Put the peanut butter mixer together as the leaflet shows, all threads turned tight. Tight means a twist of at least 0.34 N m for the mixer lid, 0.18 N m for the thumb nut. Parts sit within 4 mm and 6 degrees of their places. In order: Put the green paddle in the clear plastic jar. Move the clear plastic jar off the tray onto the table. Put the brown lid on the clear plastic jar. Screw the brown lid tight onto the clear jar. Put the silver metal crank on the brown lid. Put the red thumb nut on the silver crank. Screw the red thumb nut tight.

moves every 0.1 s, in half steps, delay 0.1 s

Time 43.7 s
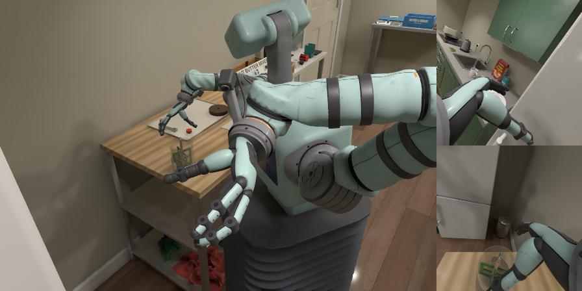C532 R457657527517589458407501464081t513474593i518605594m503605595e541628564 L485567324412528462459495591081t513510603i518411604m503411605e585551349

Re500512496 L501536498e498552495
Re500512496 L501532498e498550495
R501498498e501512494 L503528499e500546496
Re501510494 L504522500e500540496
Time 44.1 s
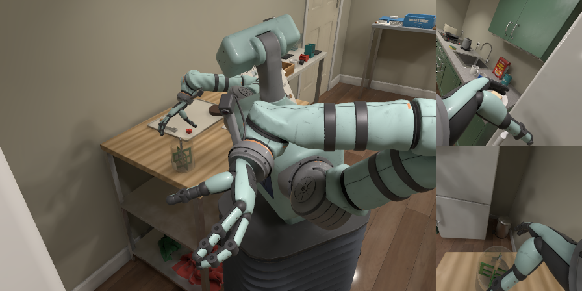C532 R456656526517589459407501464081t513474593i518605594m503605595e541630564 L485576324412528462459495591081t513510603i518411604m503411605e585562348

R502498501e500508496 L504516500e500532496
R502500501 L504510500499500502500e500520496
Le501510498
hold
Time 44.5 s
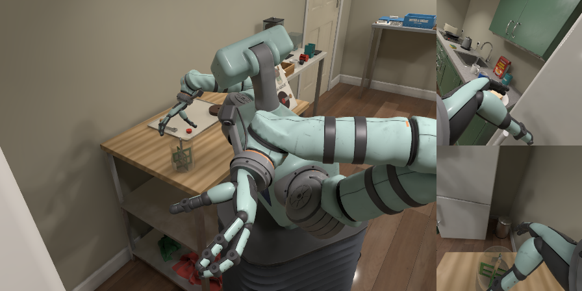C532 R456657526517589458407501464081t513474593i518605594m503605595e541632563 L486579324412527462459495591081t513510603i518411604m503411605e586570347

hold
R491496514507506503500i500499501m500499501e496512500 L502498501
R479496530515514505500m500499500e488526501
R466500548522524509500t500506504i500495503m500497501e480544499
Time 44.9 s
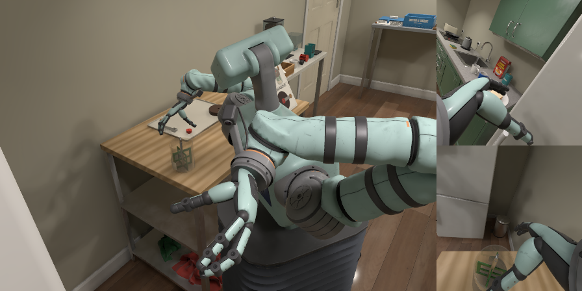C532 R455657529515591461406501467081t513474593i518604595m503605596e541633563 L486579324412527462459495591081t513510603i518411604m503411605e586570347

R453502564529532514500t500502501i500499500m500500501e482536500
R445502576533538518500t500505503i500496502m500498501e484524501
R441504580534540521500t500499500i500501500m500500501e483524503
R442504583533542525500t500501500i500499501m500499500e481534498 Le499506502
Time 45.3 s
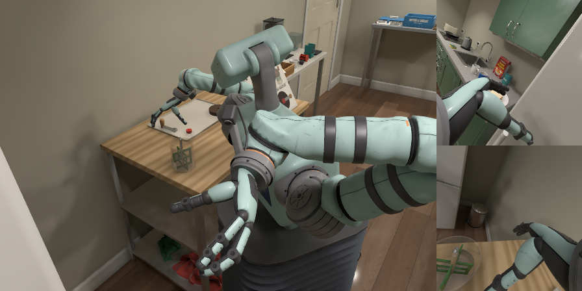C532 R442658546495598483400494494081t513478596i518601597m503603597e535642563 L486579324412527462459495591081t513510603i518411604m503411605e586570347

R446504585530546526500t500506503i500495502m500497501e481544493
R458506591525554526500t500498499i500501499m500501500e486552487
R473510596519562525500m500501500e487558480
R493512597509568522500e491558478
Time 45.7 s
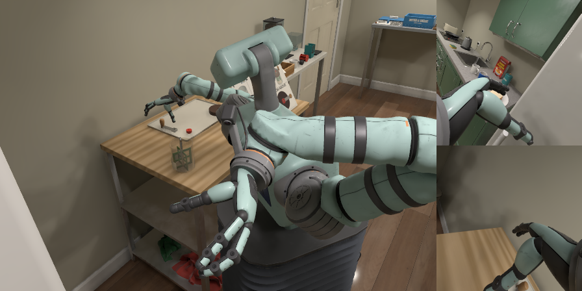C532 R432660564477597504406477525081t513479597i518600597m503602597e533649562 L486579324412527462459495591081t513510603i518411604m503411605e586570347

R509512596503572521500e492554476
R525512590496574518500e489550477
R537512585490574515500
R548514581487574514500
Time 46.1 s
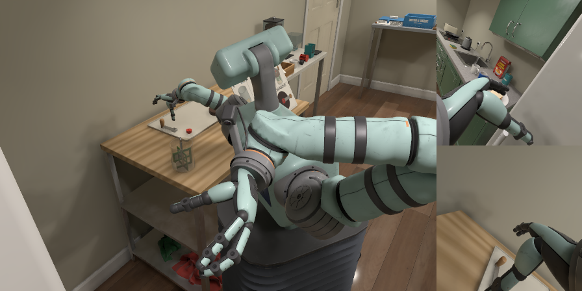C532 R436663587469593518441466574081t513476595i518602596m503603597e530662556 L486579324412527462459495591081t513510603i518411604m503411605e586570347

R553514579486574511500
R561514576482572509500
R565512572481572506500
R571512570482574505500
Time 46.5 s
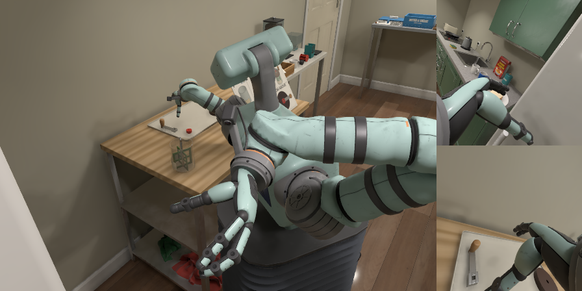C532 R448667604473594521491476597081t513476595i518602596m503603597e525668554 L486579324412527462459495591081t513510603i518411604m503411605e586570347

R571512568482574505500
R574512567482574505500
R577514566483574503500
R577512566484574501500
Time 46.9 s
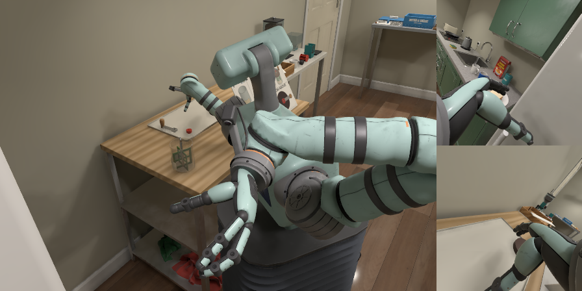C532 R464670619481596520544490589081t513476595i518602596m503603597e514671554 L486579324412527462459495591081t513510603i518411604m503411605e586570347

R575512565487574500500e442484514
R576512563488574501500e449470522
R578512564491576500500e455454529
R575512565491574500500e461438534
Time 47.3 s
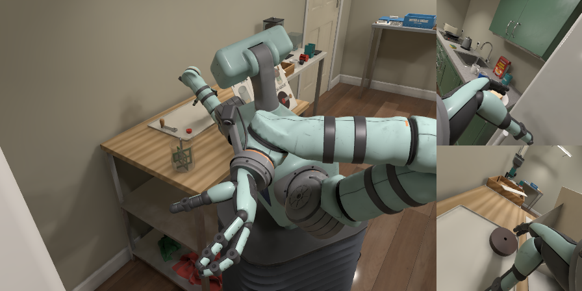C532 R481674634490598518585499552081t513476595i518602595m503603597e503665558 L486579324412527462459495591081t513510603i518411604m503411605e586570347

R571512561494568499500e471420542 L504498497
R557518548496554498500
R540522533500538500500
R523520516501522498500
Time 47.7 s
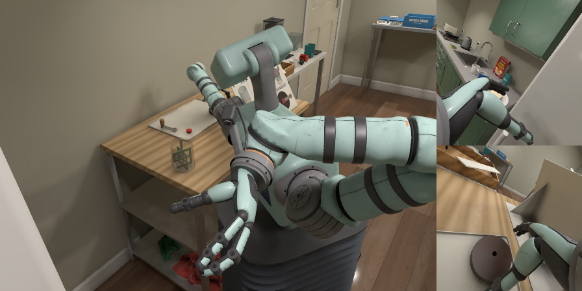C532 R493679644497599516599501514081t513476595i518602596m503603597e498649565 L486579324412527462459495591081t513510603i518411604m503411605e586570347

R509518504501508498500
R503512499
R503506499502500501500
R503502499
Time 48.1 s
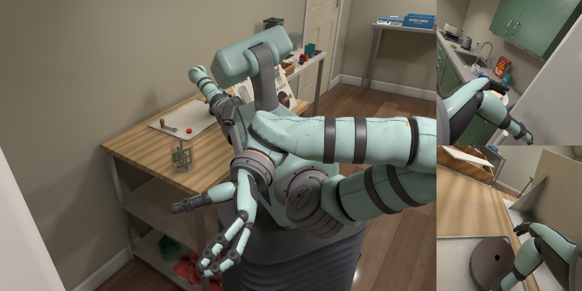C532 R494682645498599516600500510081t513476595i518602596m503603597e497648566 L486579324412527462459495591081t513510603i518411604m503411605e586570347

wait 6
R503496499
hold
hold
R500508500
R497522501
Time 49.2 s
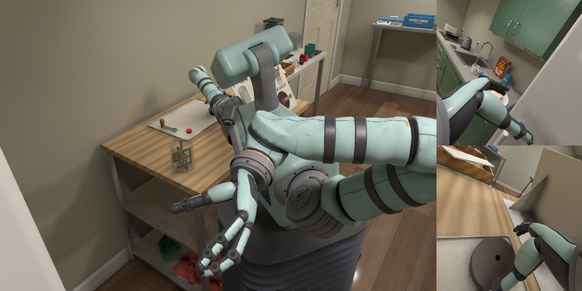C532 R494683645498599516600500510081t513476595i518602596m503603597e497648566 L486579324412527462459495591081t513510603i518411604m503411605e586570347

R498528499
R498528499
R501522498
R501514498
